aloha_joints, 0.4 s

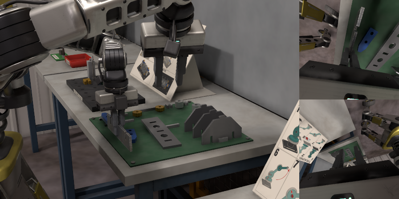R joints 137 65 -121 98 -48 90 -63, 399 -278 1128, -4 40 -92, -100 -8 1, 30. L joints 65 40 -84 130 -111 94 16, 296 112 870, 0 0 -100, 95 30 0, 6. Torso joints 410. Base. Camera 294 -1198 1395, 7 95 -32, 100 -8 -4
[1.132, 0.701, -1.460, 2.276, -1.938, 1.649, 0.277, 0.05, 2.400, 1.136, -2.109, 1.714, -0.842, 1.575, -1.094, 0.27, 0.410, 0.000, 0.000, 0.000]

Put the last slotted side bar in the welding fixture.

[1.138, 1.056, -1.387, 2.430, -1.854, 1.601, 0.085, 0.00, 2.400, 1.138, -2.109, 1.715, -0.842, 1.575, -1.095, 0.27, 0.410, 0.000, 0.000, 0.000]
